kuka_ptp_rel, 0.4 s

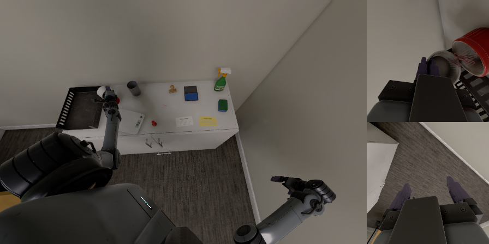R joints 21 8 21 72 -6 -94 -16, 524 -430 72, 0 0 -100, 0 -100 0, 94. L joints -8 11 54 75 13 -6 -114, 257 826 123, 33 91 -23, -66 5 -75, 11. Torso joints 569. Camera 203 38 857, 29 25 -92, 66 -75 0

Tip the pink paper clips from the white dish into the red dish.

L: PTP_REL {A1 1.01, A2 -0.68, A3 -2.64, A4 -5.19, A5 5.60, A6 12.66, A7 -3.21}
L: GRIP(0.0)
